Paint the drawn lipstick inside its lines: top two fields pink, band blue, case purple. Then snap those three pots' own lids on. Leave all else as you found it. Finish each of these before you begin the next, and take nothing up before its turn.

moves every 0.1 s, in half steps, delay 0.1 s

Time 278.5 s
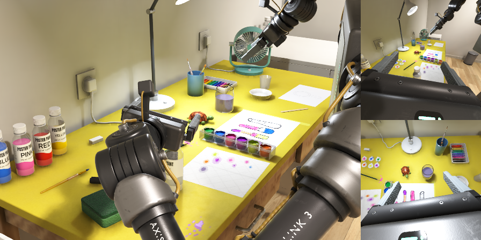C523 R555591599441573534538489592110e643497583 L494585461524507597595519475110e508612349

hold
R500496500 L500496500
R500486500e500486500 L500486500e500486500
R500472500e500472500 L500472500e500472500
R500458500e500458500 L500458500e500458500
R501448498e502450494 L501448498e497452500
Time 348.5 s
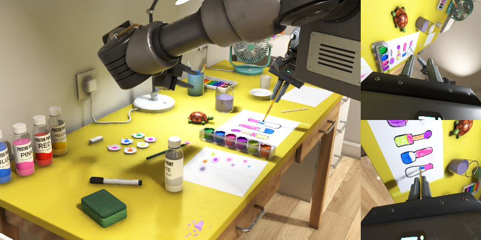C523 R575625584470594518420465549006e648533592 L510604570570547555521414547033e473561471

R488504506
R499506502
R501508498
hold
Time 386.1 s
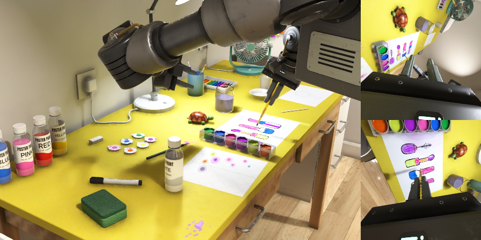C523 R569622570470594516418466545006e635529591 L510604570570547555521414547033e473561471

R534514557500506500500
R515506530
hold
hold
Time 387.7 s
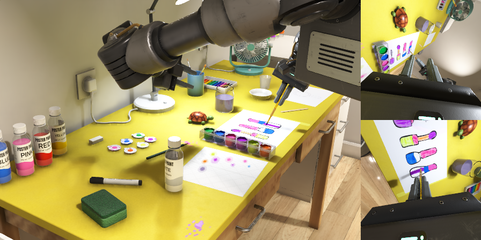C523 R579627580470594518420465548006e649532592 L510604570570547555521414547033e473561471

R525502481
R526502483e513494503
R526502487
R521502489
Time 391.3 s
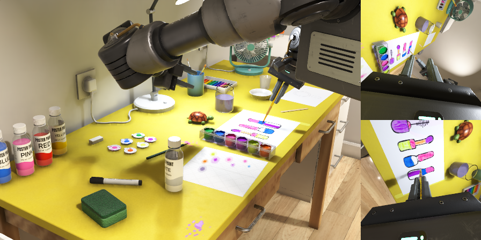C523 R575625581470594518420466548006e645530592 L510604570570547554521414547033e473561471

hold
hold
hold
R499506502
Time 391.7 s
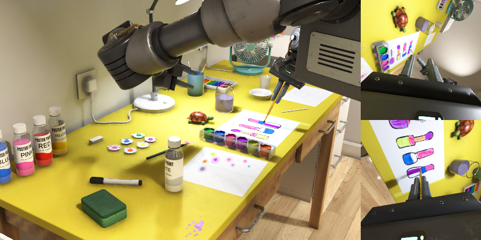C523 R576625582471594518420465549006e646530592 L510604570570547555521414547033e473561471

R499512502
hold
R501502498
R504502495
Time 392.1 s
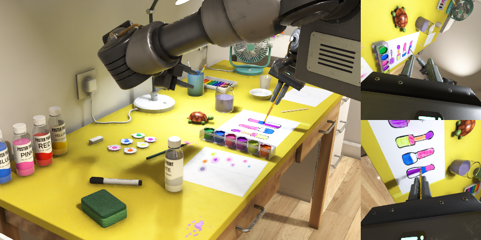C523 R576626582470594518420465549006e646531592 L510604570570547555521414547033e473561471

R506502489e497496500
R514502483
R520502478
R525502479
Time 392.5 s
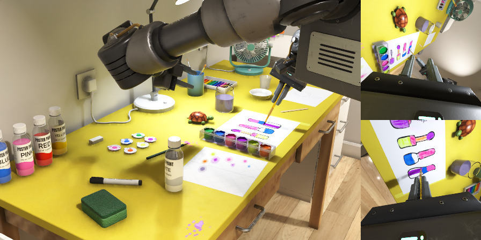C523 R577627581470594519420465549006e646531592 L510604570570547555521414547033e473561471

R526502480
R528502481
R528502484498500499500
R524502489
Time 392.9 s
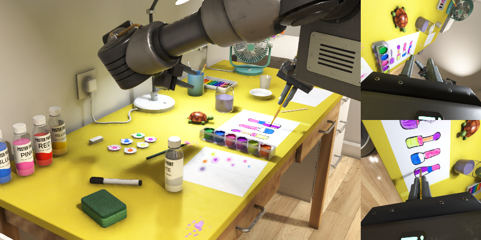C523 R582627577470593519420464548006e650531592 L510604570570547555521414547033e473561471

R523502493
hold
R507500501
R502490501
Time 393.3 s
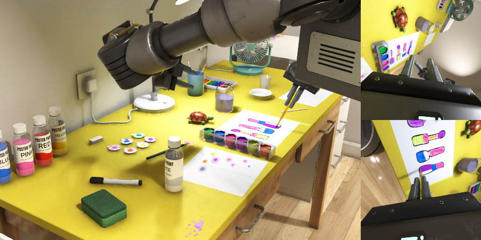C523 R586627575470594518420465548006e654532592 L510604570570547555521414547033e473561471

R497478498
R476474476500498500500
R454478451500494500500
R432480428500490500500e391486493
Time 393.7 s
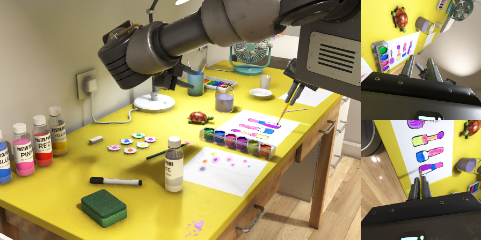C523 R585624574470594518420465548006e652529593 L510604570570547554521414547033e473561471

R421478420501490498500
R417476414501490498500
R415474410500488500500
R418476410498488499500
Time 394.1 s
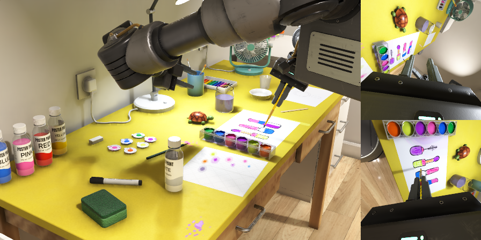C523 R570619559469594516417465543006e628527590 L509604570570547554521414547033e473561471

R420478414498488499500
R435482431500492500500
R456492452500494500500
R479528478e474522482
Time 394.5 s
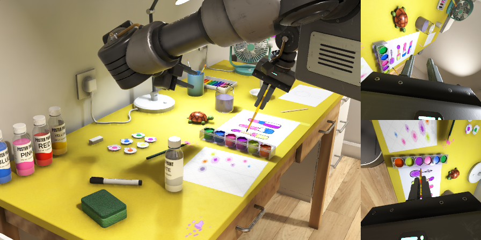C523 R555615543469594513413466537006e605524581 L510604570570547554521414547033e473561471

R493560492499498502500e498548493
R502554501
R502520501
R500468500
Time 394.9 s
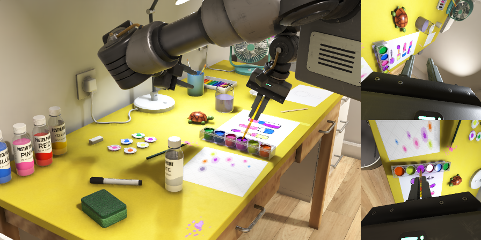C523 R552623540468594513413466535006e602531579 L510604570570547555521414547033e473561471

R503436502
R514450524500504500500
R530488549501506498500
R543516572500508500500
